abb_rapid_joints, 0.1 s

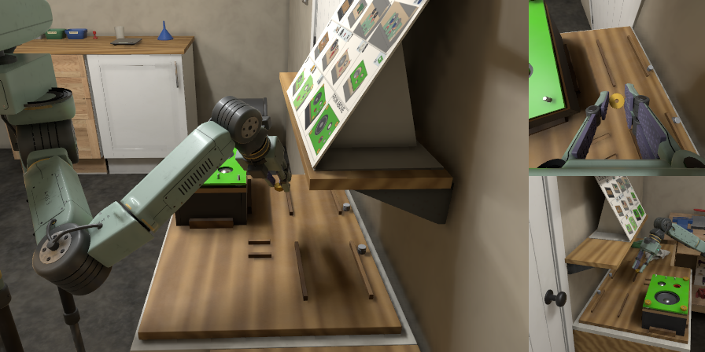R joints 69 74 -62 112 -83 84 -33, 731 -24 149, 34 54 -77, 92 -34 17, 25. Torso joints 616. Base. Camera 680 -913 590, 2 90 -44, 100 -2 0
MoveAbsJ [68.9,73.9,-61.6,111.9,-82.8,83.9,-32.9], vmax, fine, tool0;
g_MoveTo 24.8;
Set_torso [615.7];
Set_base [0.0,0.0,0.0];

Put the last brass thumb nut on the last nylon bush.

MoveAbsJ [68.2,78.2,-59.8,116.0,-77.3,87.8,-24.2], vmax, fine, tool0;
g_MoveTo 0.4;
Set_base [0.0,-0.2,0.0];
